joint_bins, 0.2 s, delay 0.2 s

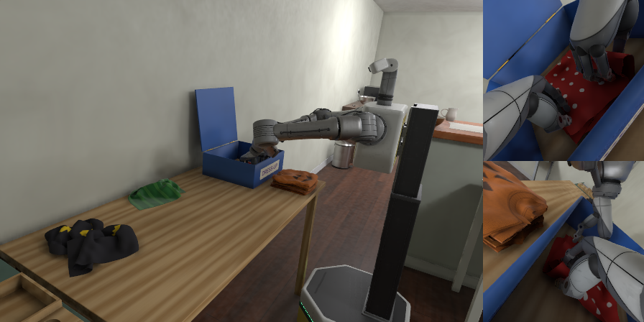R joints 67 42 -74 91 97 -51 -36, 645 -61 816, 0 -3 -100, 0 100 -3, 16, tips 16 35 133, 26 66 136, 7 69 136, -11 69 132. L joints 73 45 -95 104 41 -53 78, 663 76 812, -9 3 -100, -95 31 9, 7, tips 17 -39 135, 25 -62 135, 7 -62 135, -12 -62 132. Torso joints 692. Base. Camera -93 1580 1426, 45 -84 -31, -87 -49 7

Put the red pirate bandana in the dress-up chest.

130 128 126 128 126 126 131 110 128 129 129 129 126 129 128 128 128 128 128 128 128 128 128 128 128 128 128 18 128 128 128 128 128 128 128 128 128 128 128 128 128 128 128 128
